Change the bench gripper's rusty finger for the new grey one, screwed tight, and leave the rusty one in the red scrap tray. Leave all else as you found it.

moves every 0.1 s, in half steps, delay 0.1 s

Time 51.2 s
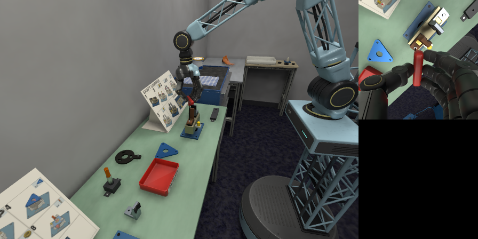C531 R510596463509600498586494550012t500481675i530517677m500516677r470516677e605474444

R499502498500400500500
R500502500502398499500
R500502500503398501500e513494521
R501502497501402502500
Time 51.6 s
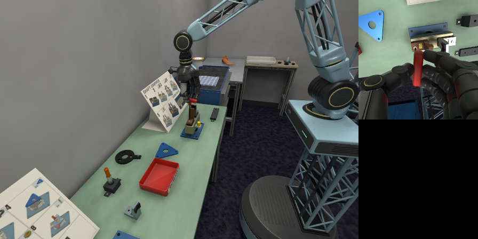C531 R510596462508600505532493595012t500481675i530517677m500516677r470516678e607474447

R502502499500404500500
R500504500500404500500
R502504499502402499500
R502502499502404499500
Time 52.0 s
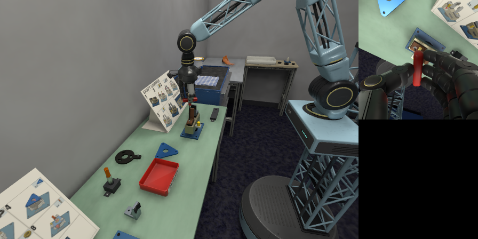C531 R510596462502600508464493593012t500481675i530517677m500516677r470516678e610472450

R502502499500406500500
R501504502500408500500
R503504501500410500500
R503504501502412499500
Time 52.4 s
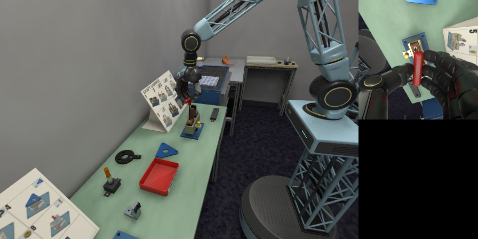C531 R510596462496600508414493550012t500481675i530516677m500516677r470516678e614471454

R503504501502414499500
R503504501500414500500
R501504502500414500500e513502536
R501504502500414500500
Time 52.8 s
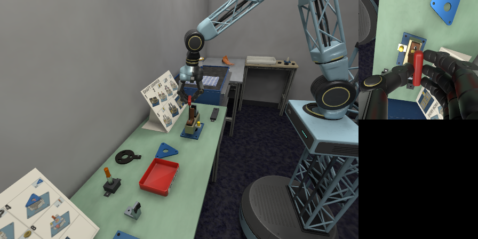C531 R510596462492600505401493490012t500481675i530516677m500516677r470516678e617470460

R502504504500416500500
R501504502500416500500
R501504502500414500500
R501504502500414500500
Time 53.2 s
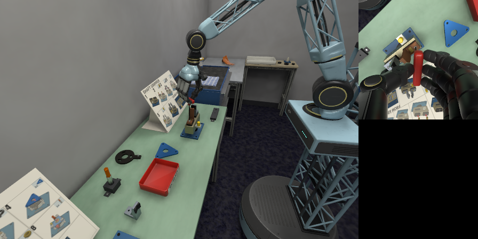C531 R510596462490600500420492441012t500481675i530516677m500516677r470516678e618471465

R502504504500414500500
R502504504500412500500
R501504502500410500500e494518554
R499504503500410500500
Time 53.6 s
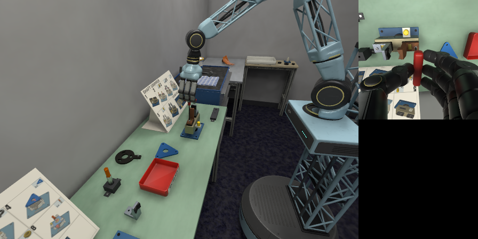C531 R511596462492600494477493403012t500481675i530516677m500516677r470516678e618474476

R499504503500408500500
R499504503502406499500
R499504503502404499500
R499506503500402500500
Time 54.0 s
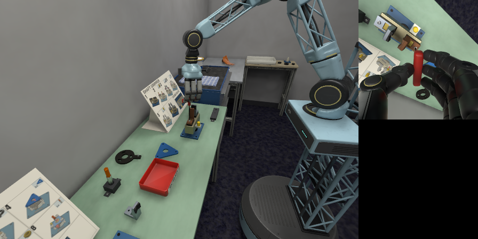C531 R510595462497600491542493410012t500481675i530516677m500516677r470516678e616479486

R499506503499400498500
R498506501500400500500e478542557
R496506502502400499500
R498506501502410499500
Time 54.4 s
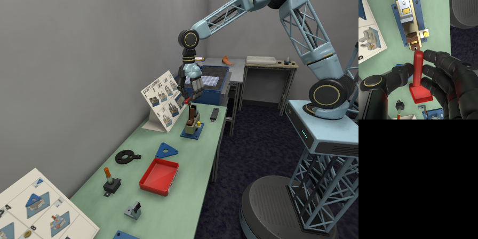C531 R510595462503600491591494460012t500481675i530516677m500516677r470516677e612486497

R498506501500426500500
R500506500500452500500
R501506502501478497500
R500506500501494497500
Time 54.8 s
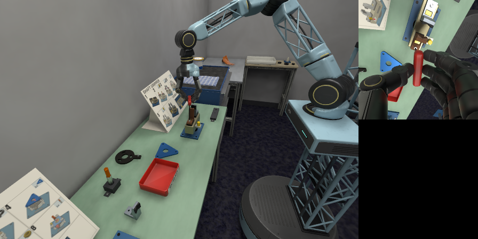C531 R510595463506600494600494502012t500481675i530517677m500516677r470516677e611490501

hold
hold
R502496499500510500500
R502488499500520500500
